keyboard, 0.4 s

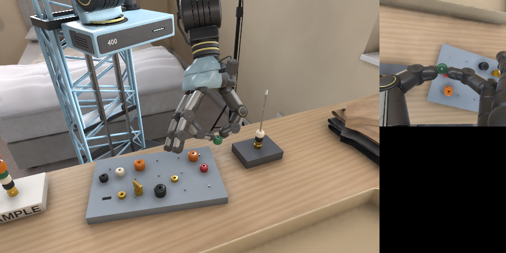R 55 343 460, 12 84 -52, -92 -11 -38, 13, tips 0 -20 158, 30 103 172, 0 16 160, -30 103 173. Camera 466, -1 56 83, 100 2 0

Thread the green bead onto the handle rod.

> d40 r48 w48 q8 x13 index 0 -5 2
